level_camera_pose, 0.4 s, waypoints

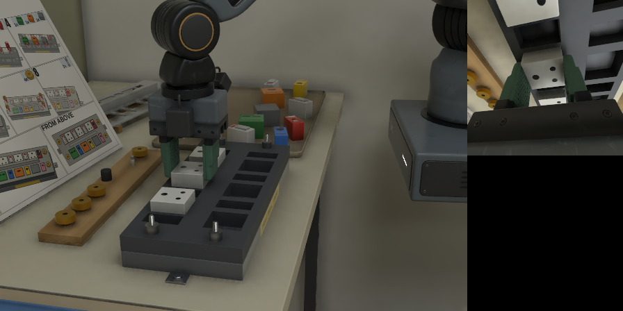R -62 317 809, 1 100 0, 97 -1 -23, 44. Base. Camera 381, 0 35 94, 100 1 0
R485579452501600500597499477044 B500500500

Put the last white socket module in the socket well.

R485582452501600500597499477034
